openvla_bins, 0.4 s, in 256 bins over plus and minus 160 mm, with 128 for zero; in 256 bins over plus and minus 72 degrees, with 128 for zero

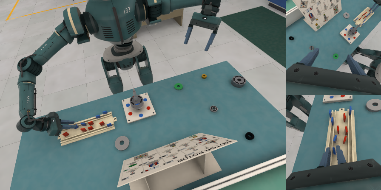R -386 163 840, 63 16 76, 52 64 -57, 19. L 241 -227 689, -23 85 47, -77 -45 46, 90. Base. Camera 1591, -11 -60 -79

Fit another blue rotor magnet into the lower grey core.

129 135 137 128 128 127 44 128 128 128 128 128 128 209 128 128 128
